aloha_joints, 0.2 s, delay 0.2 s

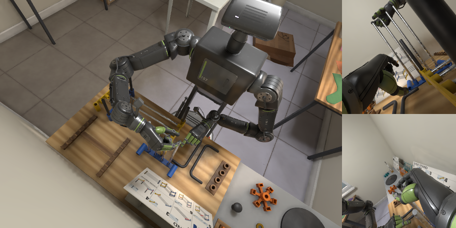R joints 72 35 -60 89 132 -58 19, 448 13 413, -64 68 -36, 71 70 4, 7, tips 15 31 124, 16 62 126, 7 43 74, -10 40 66, -22 39 59. L joints -1 33 -71 124 -76 -64 86, 337 42 122, 76 -13 -64, -63 11 -77, 50, tips 15 -3 124, 15 -91 125, 7 -44 74, -10 -41 66, -21 -39 59. Torso joints 454. Base. Camera 682 55 1037, -43 -17 -89, -55 83 11
[-0.010, 0.570, -1.232, 2.161, -1.320, -1.119, 1.495, 0.52, 0.015, -0.003, 0.124, 0.015, -0.091, 0.125, 0.007, -0.044, 0.074, -0.010, -0.041, 0.066, -0.021, -0.039, 0.059, 1.251, 0.610, -1.041, 1.545, 2.296, -1.016, 0.328, 0.07, 0.015, 0.031, 0.124, 0.016, 0.062, 0.126, 0.007, 0.043, 0.074, -0.010, 0.040, 0.066, -0.022, 0.039, 0.059, 0.454, 0.000, 0.000, 0.000]

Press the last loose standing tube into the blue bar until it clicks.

[-0.011, 0.570, -1.232, 2.160, -1.322, -1.119, 1.497, 0.51, 0.016, -0.003, 0.124, 0.016, -0.091, 0.125, 0.007, -0.044, 0.073, -0.010, -0.041, 0.065, -0.021, -0.039, 0.060, 1.323, 0.609, -1.073, 1.535, 2.302, -1.040, 0.385, 0.08, 0.015, 0.031, 0.124, 0.011, 0.062, 0.126, 0.007, 0.043, 0.074, -0.010, 0.040, 0.066, -0.021, 0.039, 0.059, 0.454, 0.000, 0.000, 0.000]
